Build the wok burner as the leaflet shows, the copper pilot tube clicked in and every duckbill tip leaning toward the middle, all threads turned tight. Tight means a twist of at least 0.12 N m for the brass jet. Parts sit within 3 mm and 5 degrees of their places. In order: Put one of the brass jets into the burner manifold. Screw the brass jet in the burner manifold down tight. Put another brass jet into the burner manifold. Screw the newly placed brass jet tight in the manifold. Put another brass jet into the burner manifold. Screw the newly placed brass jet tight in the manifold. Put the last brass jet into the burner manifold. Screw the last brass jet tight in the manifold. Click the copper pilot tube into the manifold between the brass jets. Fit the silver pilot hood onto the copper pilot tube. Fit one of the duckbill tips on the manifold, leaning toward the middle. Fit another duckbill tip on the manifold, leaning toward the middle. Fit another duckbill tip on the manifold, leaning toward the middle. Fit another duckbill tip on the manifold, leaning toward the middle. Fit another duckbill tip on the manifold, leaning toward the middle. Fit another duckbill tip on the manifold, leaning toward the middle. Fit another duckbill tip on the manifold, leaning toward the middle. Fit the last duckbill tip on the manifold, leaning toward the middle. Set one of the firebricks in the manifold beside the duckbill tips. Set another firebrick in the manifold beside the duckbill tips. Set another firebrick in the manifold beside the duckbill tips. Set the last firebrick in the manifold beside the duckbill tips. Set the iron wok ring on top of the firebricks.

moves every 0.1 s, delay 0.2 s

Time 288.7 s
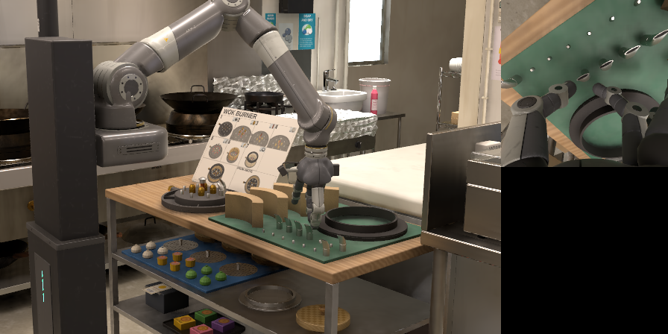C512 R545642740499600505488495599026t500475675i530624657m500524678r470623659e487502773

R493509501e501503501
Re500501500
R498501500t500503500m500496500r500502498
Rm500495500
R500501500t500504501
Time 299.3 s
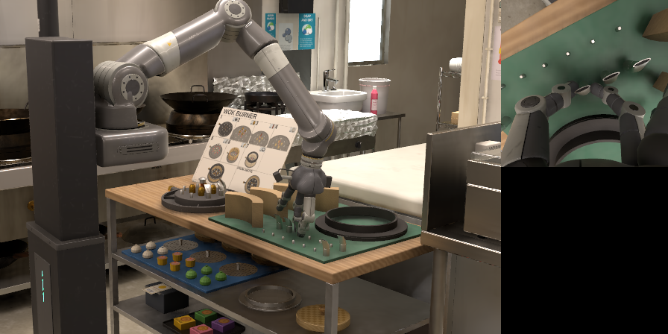C512 R537649749485599502480495598016t500479676i530625657m500518678r470625657e487509779

Rt500507497i500494505m500487494r500493506
R500495500t500510495i500493506m500482492r500493506
R500488500t500510496i500493506r500492506
R499478501t500510496i500492506m500484494r500492506
R497470503500503500500i500492506r500492506
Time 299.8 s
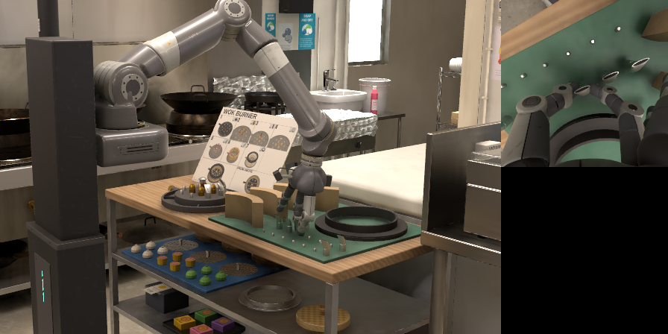C512 R537648749485599502480495598012t500481675i530619662m500516677r470619662e487508779

R488461511500512500500i500492506r500492505e475475508
R477458521500521501500i500492505r500492505
R467468532500530501500r500492505
R459480537499538501500i500497502r500492505e452482524
R456490540499541501500i500496502r500493504e448489528
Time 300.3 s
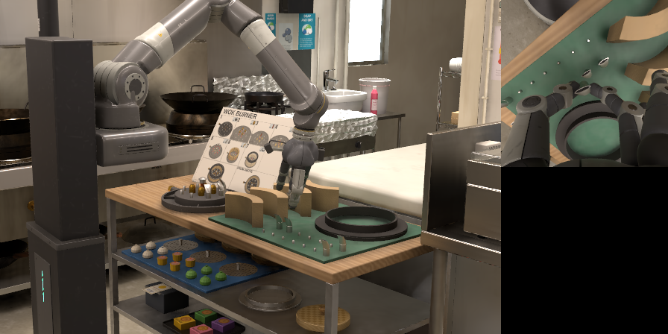C512 R530629756487599506503494600011t500482675i530607671m500516677r470606670e475496782

R455495542500541501500e447493526
R457497539501539501500e446496524
R460497537501537500500i500497502r500498501
R462497535500536501500i500496502
R463497534500534501500
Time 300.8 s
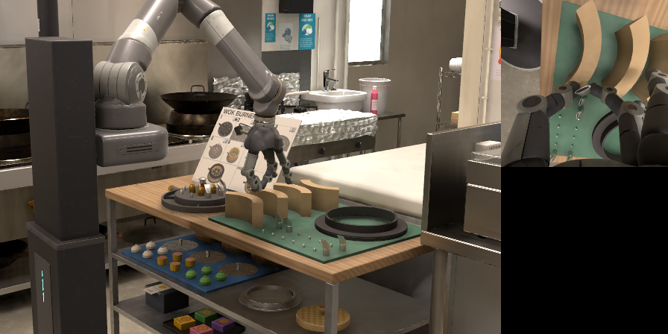C512 R506625777494599513571495570011t500482675i530602673m500516677r470599675e447489795

R464498533500533500500i500499500r500499500e438507512
R465498532500532500500i500499500e436511510
R466497532500531501500e438513505
R467497531501531501500i500497501r500498501
R468498530501530500500
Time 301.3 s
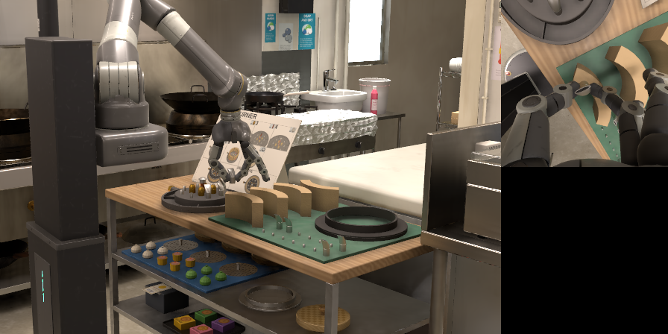C512 R487623796504599514599495513011t500482675i530598675m500516677r470597676e413492802

R469499529500529500500e440524496
R469500529500529500500e441532495
R469502529500529500500e446533492
R469503529501528500500e453531489
R470514529501528500500e461536492
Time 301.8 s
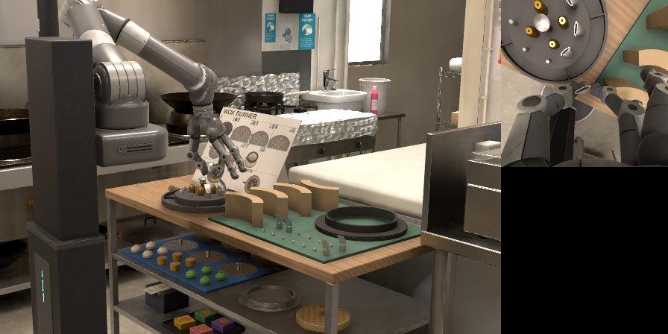C512 R469622812511599510590494457011t500482675i530595676m500516677r470595676e379504801

R471528528500528501500e467542496
R479533520500520501500e479539500
R491529509501509500500
R498518501
hold
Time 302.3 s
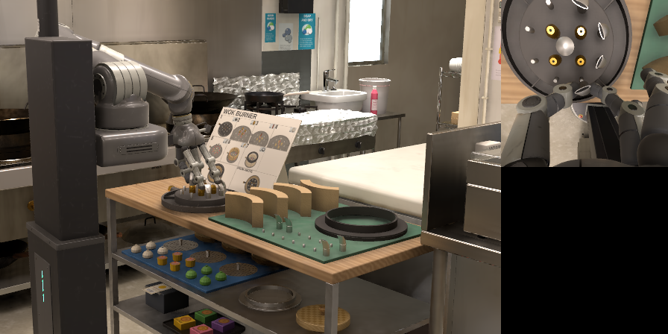C512 R455634825514599504562494422011t500482675i530595676m500516677r470595677e359525797

R500500500
hold
hold
R501501500500502500500
R500503500500504499500
R500505500
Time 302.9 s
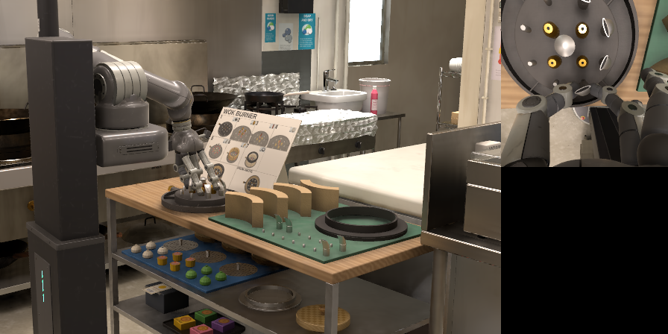C512 R455637826514599505562495421011t500482675i530595676m500516677r470595677e358528798

R500505500500501500500
R500505500500501500500
R500505500
R500505500
R500505499
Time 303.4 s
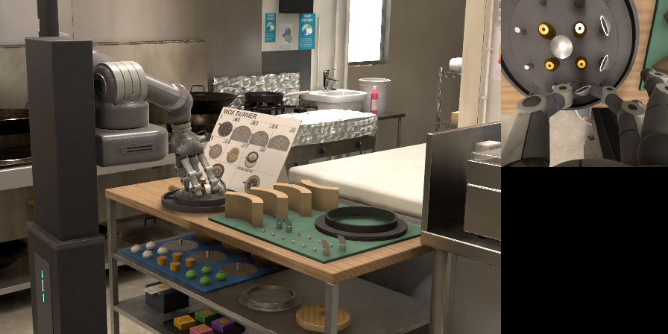C512 R455640826515599504558494419011t500482675i530595676m500516677r470595677e358531799

R500505499
R500505500
R500503500
R500501500
hold
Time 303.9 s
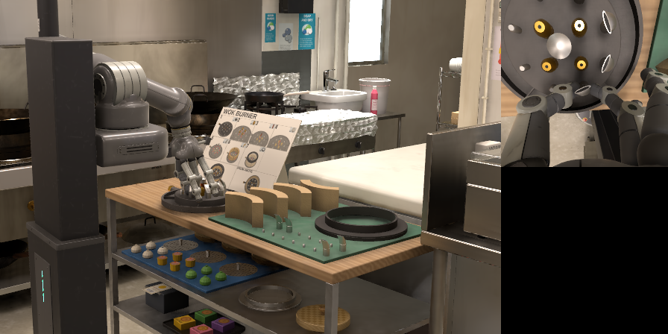C512 R455642826515599504558494419011t500482675i530595676m500516677r470595677e358533799

hold
Rt500506498m500489496
R500499500t500501499m500497499
Rt500499500m500501500
Rt500498500m500502500
Rt500497500m500503500
Rt500496500m500503500
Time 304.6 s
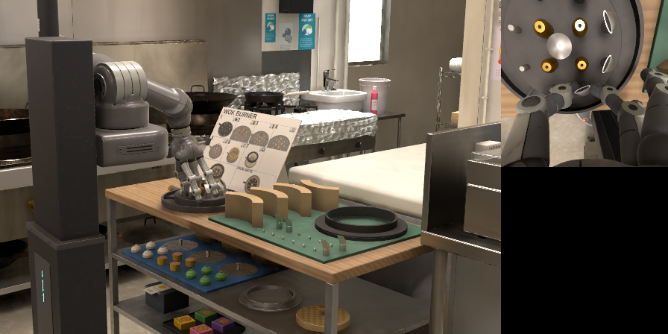C512 R455643826515599504558494419014t500480675i530595676m500517678r470595677e358533799

hold
Ri500513493m500503500r500513493
Rt500498500i500519489r500517491
Ri500520488m500502500r500517490
R500499499i500517488r500515489
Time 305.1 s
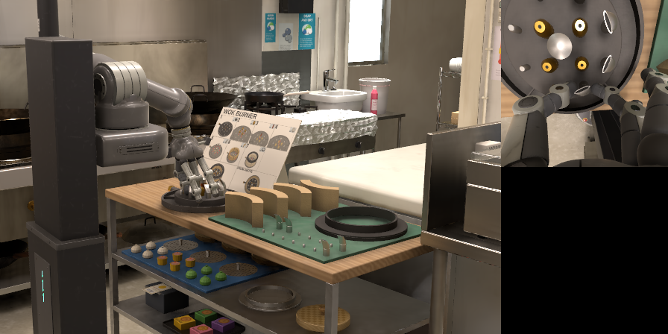C512 R455643826515599504558494419022t500476675i530598675m500521678r470597675e358533799

R498497498i500511491r500512491
R495492498i500507494r500510492
R496481498r500506495
R500468498499500500500t500499501e498478492
R509456492499502501500i500501499r500502498e505469494
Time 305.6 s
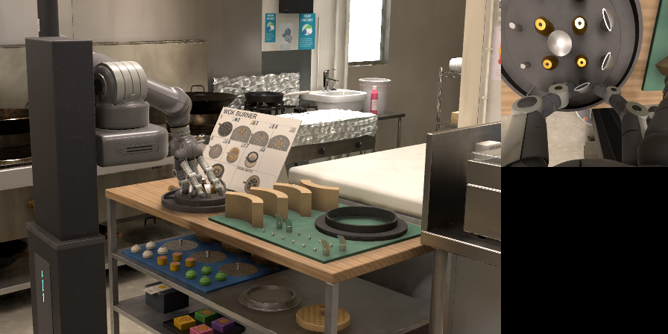C512 R454641825515599504558494419025t500475675i530622659m500523678r470622659e357532798

R519450485498504503500e516465500
R532461474497508505500e532467511
R544478464496510506500r500503497e547474522
R550493459496511507500e559484529
R550503458496512507500
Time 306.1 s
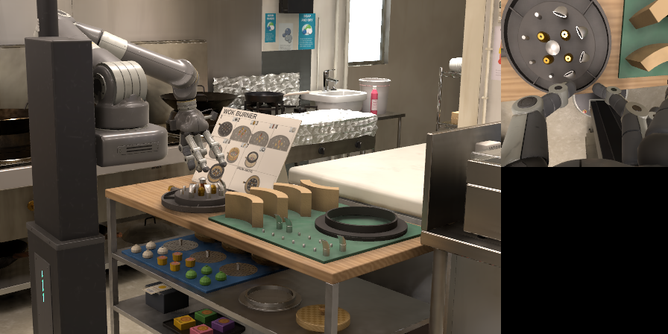C512 R461619818512599501553495415026t500474676i530624657m500523678r470622659e363516797

R549508459496512507500
R548508460497511506500e570504523
R548507460498511506500e569512519
R547508459498511506500e572513513
R547508459498511506500e574510505
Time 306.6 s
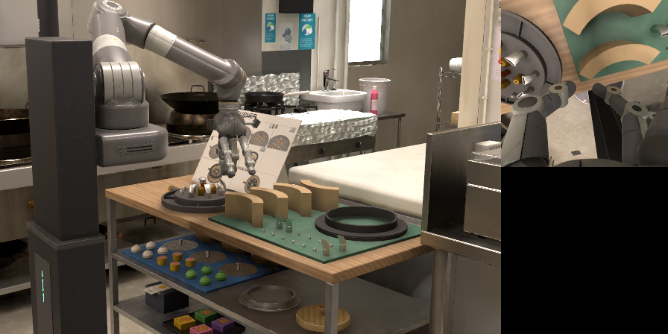C512 R488620796498600494534495406026t500474676i530624657m500523678r470622659e400511812

R547508459498512507500e576510498
R547509459498511507500e576512491
R547509459499511506500e574513484
R546513460500511506500e572518479
R544520461500510506500e568524475
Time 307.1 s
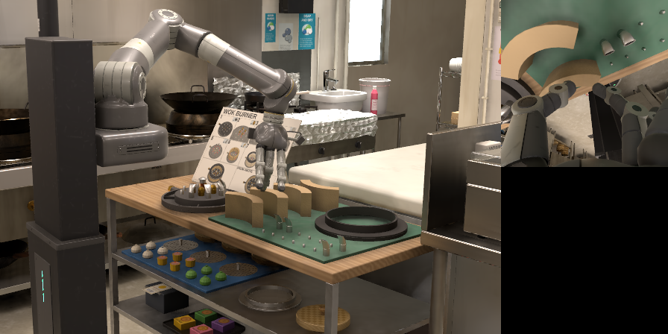C512 R513625774483598492514494401026t500474676i530624657m500523678r470622659e441518813

R533525471500508504500e551525479
R518526484500505502500e529523488
R506519495
hold
R499501501
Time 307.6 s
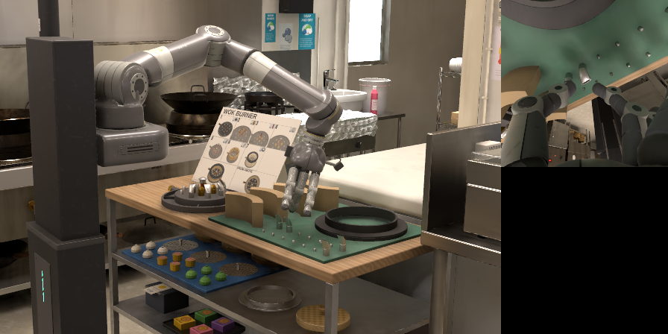C512 R533636756471596496498495400026t500474676i530624657m500523678r470622659e473530802

R499500500
hold
R500506500
R501515500
R500520501
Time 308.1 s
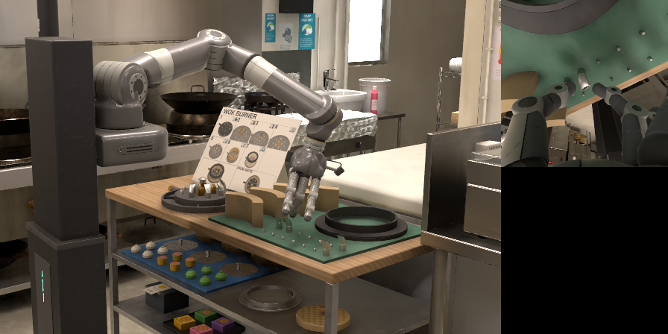C512 R533638756472596495498495400026t500474676i530624657m500523678r470622659e473531802

R499521501
R496517501
R493511502
R494505502
R497502501t500502500r500502498
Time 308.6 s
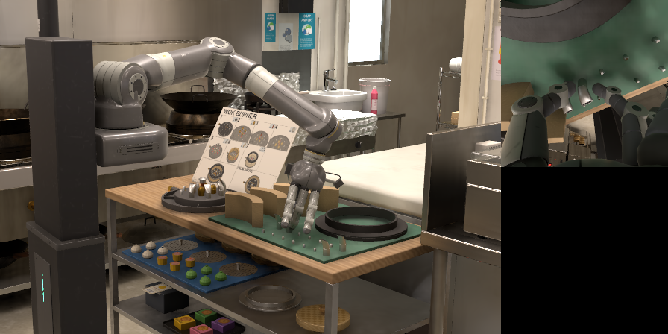C512 R532648757472596495498495400026t500474676i530624657m500523678r470622659e475537803

Rt500506500m500495500
hold
R500501500t500506500m500495500
Rt500506500m500495500
Rt500501500m500499500
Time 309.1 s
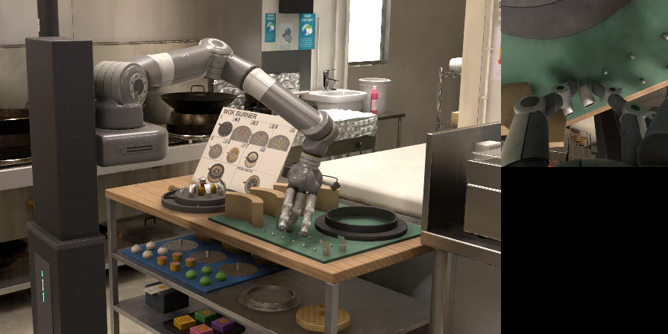C512 R531649757472596495498495400019t500478676i530624657m500520678r470621660e473538804

Rt500504498i500498502m500493497r500502498
Rt500508496i500494505m500487494r500499501
R500497499t500510496i500493506m500485494r500495504
R500491500t500506498i500492506m500492497r500492506
R499481501t500504499i500492506m500494498r500492506
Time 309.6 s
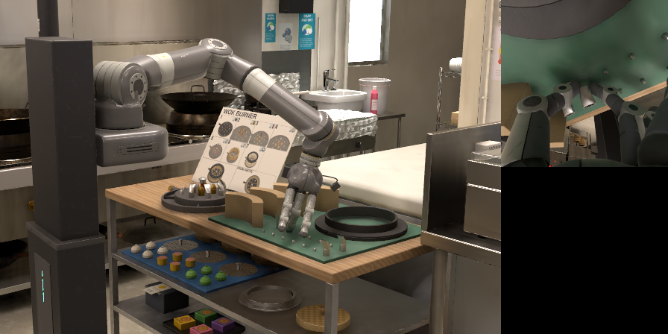C512 R531650757472596496498495400013t500481676i530623659m500517677r470620661e474538803

R498472502500499500500i500492506r500492505e492482502
R491463509500491500500i500492505m500493498r500493505e480473507
R480458519500480500500t500505498i500492505m500492497r500494504e464464512
R468463531500469501500t500506498i500492505m500490497r500494504e449463516
R459475539500461501500t500507497i500492505m500489496r500497502e437469518
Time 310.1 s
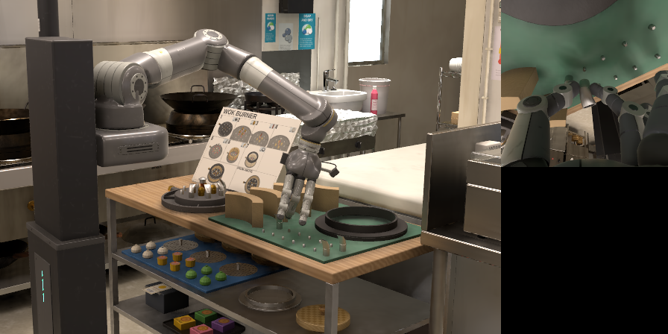C512 R529638759473596494504495400013t500481676i530610668m500518678r470609669e469529805

R455487543499457501500t500508497i500492504m500487495r500498501e430473515
R453494544499455501500t500510496i500493503m500486494e428476510
R453496544499455501500t500510496i500495502m500484493e429478503
R453497543500456500500i500497502r500498501e431479496
R453497543500456501500t500511496i500498501m500484494r500497501e434480490
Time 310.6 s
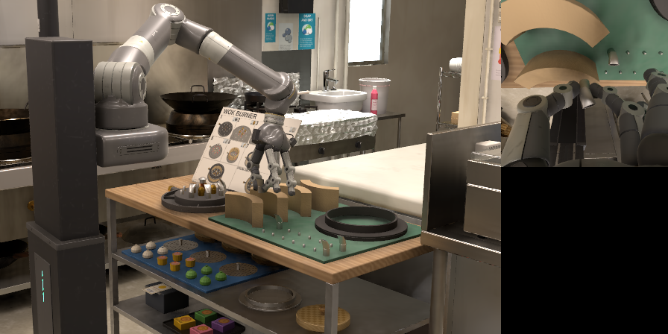C512 R508625779484596478569495428012t500481676i530598675m500517677r470604673e434512813

R453496542500456501500
R454496542500456501500r500497501
R454497541500457500500r500496502
R454497541500456500500t500510496r500495502e454483475
R453497541500456500500
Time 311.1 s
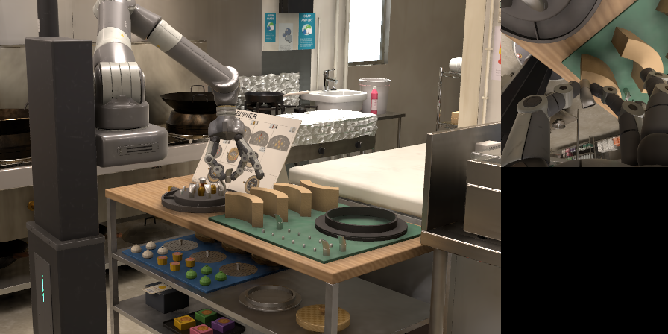C512 R483623802506596473600495505012t500482675i530595676m500517677r470600674e399500806

R454498541500456500500
R455501540500456500500
R458512537500460501500
R463526533500465501500
R475533523501476500500e497511508
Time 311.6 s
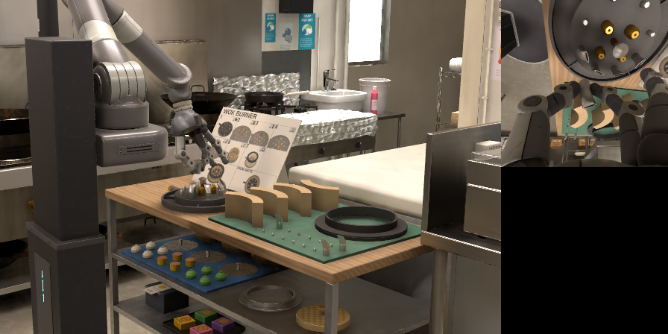C512 R458623825525596486562495579012t500482675i530595676m500517677r470595676e380491792

R489531510501489500500e500514512
R498521501501497501500e504510510
Re504503505
R501501499
Rt500507498i500499500m500488496r500499500
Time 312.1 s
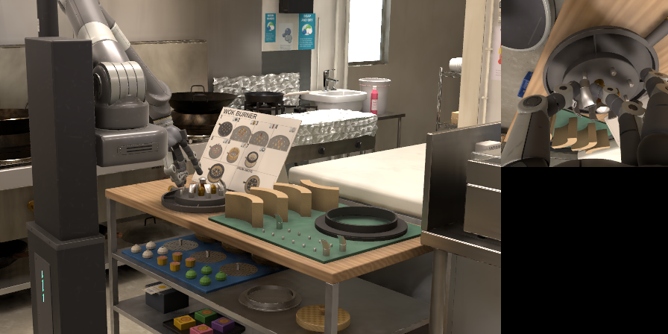C512 R446637836528596496527496596012t500482675i530595676m500517677r470595676e378496795

Rt500504499m500493498
R500501500i500501500r500501500
R499503500500500499500i500503499r500503499
R499505500
R499505500
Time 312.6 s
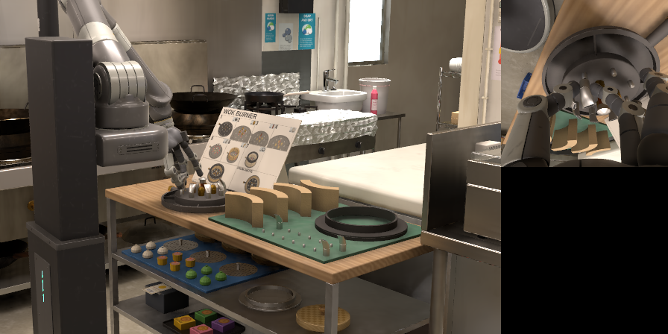C512 R446637836527596497528495596013t500481676i530594676m500518678r470594676e379496795

R500505500
R501505500
R501505500
R500505500
R500505500
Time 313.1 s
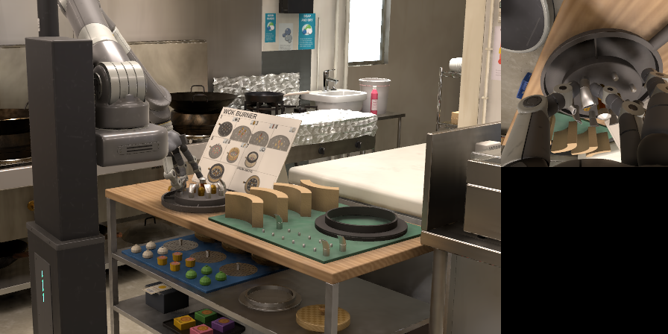C512 R446640836528596497528495596013t500481676i530596675m500518678r470597675e378498797

R500505500
R500504500
hold
R500500500t500505498m500491497
Rm500490496r500499500
